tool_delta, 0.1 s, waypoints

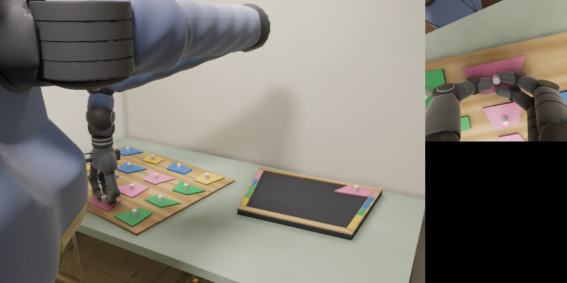R -323 584 1137, -3 100 3, -58 -4 81, 5, tips 0 -15 159, 15 14 161, -15 10 160. Base. Camera 600, 0 33 94, 100 0 0

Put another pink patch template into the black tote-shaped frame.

R501500501500500499495t500504497i500495497m500497498 B500500500
